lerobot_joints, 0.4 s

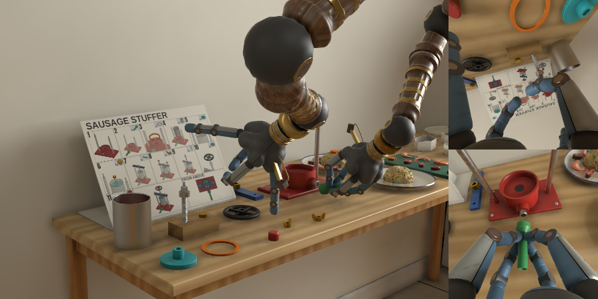R joints 28 62 -145 104 -6 -77 -86, 552 -89 45, 72 1 -70, -57 -57 -59, 15, tips 0 -18 177, 17 0 178, 0 17 178, -18 0 177. L joints 89 61 -144 124 -22 -66 28, 538 344 167, 76 17 -63, -46 83 -33, 19, tips 0 20 162, 146 0 158, 0 -19 162, -146 0 158. Torso joints 536. Base. Camera -590 1339 591, 73 -64 -24, -66 -75 0
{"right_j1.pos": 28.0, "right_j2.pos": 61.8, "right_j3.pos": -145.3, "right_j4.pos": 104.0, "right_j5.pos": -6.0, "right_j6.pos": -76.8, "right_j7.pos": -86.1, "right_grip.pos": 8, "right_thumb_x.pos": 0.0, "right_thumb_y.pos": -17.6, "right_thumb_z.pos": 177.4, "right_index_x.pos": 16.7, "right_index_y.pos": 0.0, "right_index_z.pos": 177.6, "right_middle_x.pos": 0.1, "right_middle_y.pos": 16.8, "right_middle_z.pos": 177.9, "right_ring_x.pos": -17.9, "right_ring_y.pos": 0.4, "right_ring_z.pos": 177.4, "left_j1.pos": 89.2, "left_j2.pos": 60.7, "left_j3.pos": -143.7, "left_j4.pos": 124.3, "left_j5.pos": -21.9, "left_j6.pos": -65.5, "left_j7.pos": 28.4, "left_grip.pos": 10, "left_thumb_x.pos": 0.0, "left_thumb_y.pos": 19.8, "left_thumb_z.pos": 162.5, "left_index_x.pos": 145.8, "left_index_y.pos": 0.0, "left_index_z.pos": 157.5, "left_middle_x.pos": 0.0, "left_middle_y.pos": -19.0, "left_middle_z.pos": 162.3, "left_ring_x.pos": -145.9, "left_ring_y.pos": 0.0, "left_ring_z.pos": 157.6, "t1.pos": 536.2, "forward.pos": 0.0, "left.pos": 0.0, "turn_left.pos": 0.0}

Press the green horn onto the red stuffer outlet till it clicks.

{"right_j1.pos": 29.1, "right_j2.pos": 61.6, "right_j3.pos": -145.3, "right_j4.pos": 104.2, "right_j5.pos": -5.7, "right_j6.pos": -76.5, "right_j7.pos": -96.8, "right_grip.pos": 0, "right_thumb_x.pos": 0.0, "right_thumb_y.pos": -11.1, "right_thumb_z.pos": 173.8, "right_index_x.pos": 7.9, "right_index_y.pos": -1.1, "right_index_z.pos": 172.8, "right_middle_x.pos": -1.9, "right_middle_y.pos": 9.8, "right_middle_z.pos": 174.6, "right_ring_x.pos": -10.8, "right_ring_y.pos": 0.7, "right_ring_z.pos": 174.2, "left_j1.pos": 89.2, "left_j2.pos": 60.7, "left_j3.pos": -143.7, "left_j4.pos": 124.3, "left_j5.pos": -21.8, "left_j6.pos": -65.5, "left_j7.pos": 28.4, "left_grip.pos": 10, "left_thumb_x.pos": 0.0, "left_thumb_y.pos": 19.5, "left_thumb_z.pos": 162.3, "left_index_x.pos": 145.6, "left_index_y.pos": 0.0, "left_index_z.pos": 157.5, "left_middle_x.pos": 0.0, "left_middle_y.pos": -19.3, "left_middle_z.pos": 162.5, "left_ring_x.pos": -145.8, "left_ring_y.pos": 0.0, "left_ring_z.pos": 157.6, "t1.pos": 535.5, "forward.pos": 0.0, "left.pos": 0.0, "turn_left.pos": 0.0}
